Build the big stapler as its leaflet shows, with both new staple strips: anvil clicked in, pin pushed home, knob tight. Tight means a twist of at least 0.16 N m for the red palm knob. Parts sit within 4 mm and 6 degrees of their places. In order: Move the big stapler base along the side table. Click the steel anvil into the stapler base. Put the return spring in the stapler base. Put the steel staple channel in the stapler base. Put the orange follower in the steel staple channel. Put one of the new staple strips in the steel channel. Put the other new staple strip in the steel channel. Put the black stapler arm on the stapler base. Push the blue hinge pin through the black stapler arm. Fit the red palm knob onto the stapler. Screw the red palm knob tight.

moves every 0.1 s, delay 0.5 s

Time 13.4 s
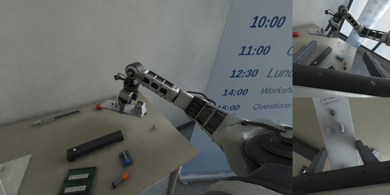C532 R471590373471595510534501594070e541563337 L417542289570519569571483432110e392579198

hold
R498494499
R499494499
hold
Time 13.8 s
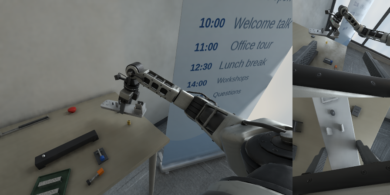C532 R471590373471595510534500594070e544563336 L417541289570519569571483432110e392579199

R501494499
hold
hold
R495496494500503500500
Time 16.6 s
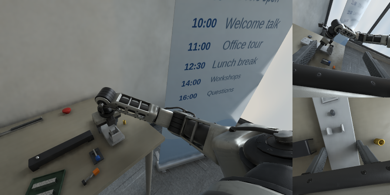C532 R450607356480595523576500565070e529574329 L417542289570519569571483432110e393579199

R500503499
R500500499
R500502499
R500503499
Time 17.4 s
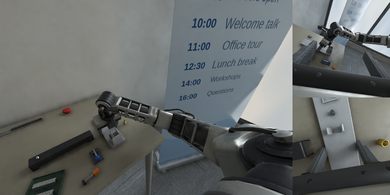C532 R450611356480595524577500564070e530576328 L417542289570519569571483432110e393580200

hold
hold
R501494499
hold
hold
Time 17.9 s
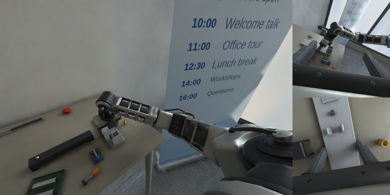C532 R450611356480595524577500564070e530575328 L417542289570519569571483432110e393579199

hold
R500499500500500500514
hold
hold
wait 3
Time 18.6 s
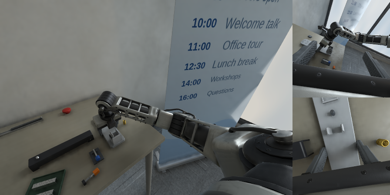C532 R450611356480595524577500564070e530575328 L417542289570519569571483432110e393579199

hold
hold
hold
hold
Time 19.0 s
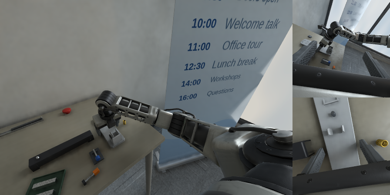C532 R450611356480595524577500564084e530575328 L417542289570519569571483432110e393580200

hold
R500501500
R500502500
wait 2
R500498500
R500491500
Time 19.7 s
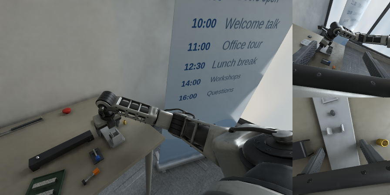C532 R450611356480595524577500564084e530575328 L417542289570519569571483432110e393580200

R499482501500500500488
R499473507502500502500
R498468516504501503485
R497471530506502504500
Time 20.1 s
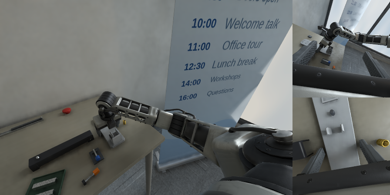C532 R450612356480595524577500564084e530576328 L417542289570519569571483432110e393580200

R497478542506502505487
R497487551507502506500
R496493554508502507500
R496499554508503506500
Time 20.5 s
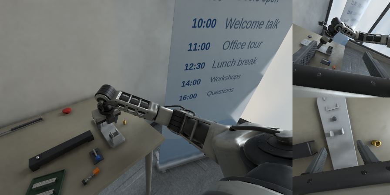C532 R450603358479594526577500564059e529573330 L417542289570519569571483432110e393580200

R496504551508503506500
R497511537506501504500
R499515522504501503500
R499511510
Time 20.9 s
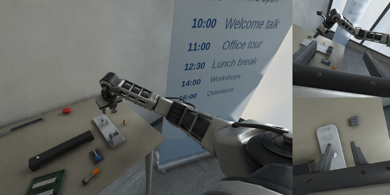C532 R448595377472589535579500562044e528567333 L417541289570519569571483432110e393580200

hold
hold
hold
R500510500
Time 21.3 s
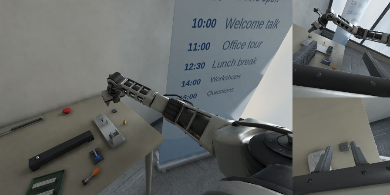C532 R447597396468584544580500559044e525564334 L417542289570519569571483432110e393580200

R500519500
R499522500
R499519500
R499518500
R500515500
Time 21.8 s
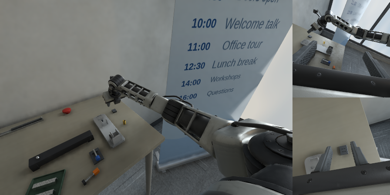C532 R447599397467583545581500559044e525565333 L417542289570519569571483432110e393579200

R500508500
hold
hold
R500500500500499500460
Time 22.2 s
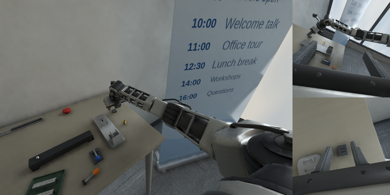C532 R447607397467583545581500559044e524567332 L417541289570519569571483432110e393579200

R500500500500500500460
R501500500500500500470
hold
hold
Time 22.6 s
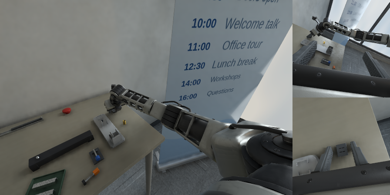C532 R447612397467583545581500559044e524569331 L417541289570519569571483432110e393579200

hold
R500491500
R499481499
R495475495500499500500
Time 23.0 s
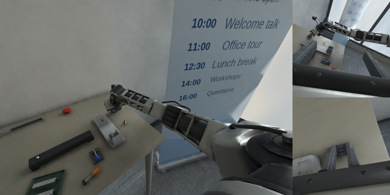C532 R447612397467583545581500559023e524569331 L417541289570519569571483432110e393580200

R490476489500498500500
R483481480500498500500
R476486473500497500500e487502496
R473493470500497499500
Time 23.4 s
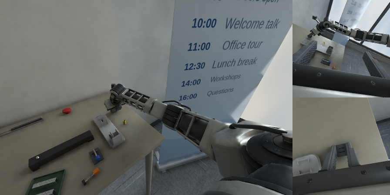C532 R447609397467583545580500559023e524568331 L417542289570519569571483432110e393579200

R475499470500497499500
R481505477
R488509486500499501500
R494507494
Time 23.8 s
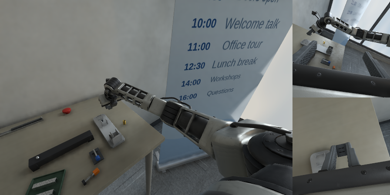C532 R441600391465583544579500562023e523566332 L417541289570519569571483432110e393580200

R498503498
hold
hold
R501506501
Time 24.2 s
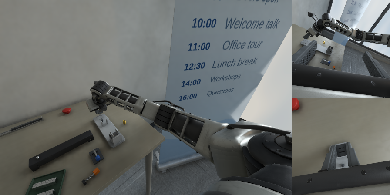C532 R432600380465583543577499564023e517568330 L417541289570519569571483432110e393579200

R501512501
R501513500
R500509500
R500507500
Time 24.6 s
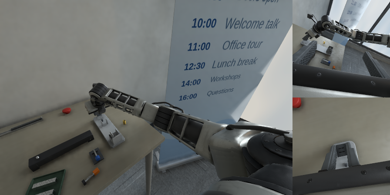C532 R431602379464583543576500565023e517569329 L417541289570519569571483432110e393579200

R500507500
R500507500
R500510500
hold
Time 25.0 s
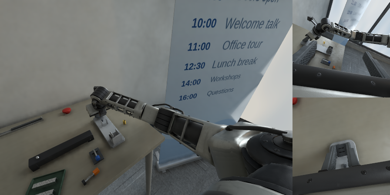C532 R431606379464583543576500565023e517570328 L417541289570519569571483432110e393579200

hold
hold
R501512500
R501513500
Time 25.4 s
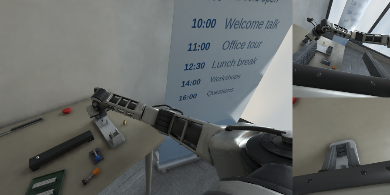C532 R430607379463582543576500565023e517571328 L417541289570519569571483432110e393580200

hold
hold
R501506500499500499500
R501501500500500500511
R501500500
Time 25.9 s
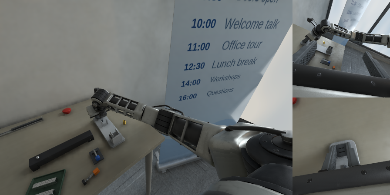C532 R430607379463582544576500565023e517571328 L417541289570519569571483432110e393580200

R500499500
hold
hold
hold
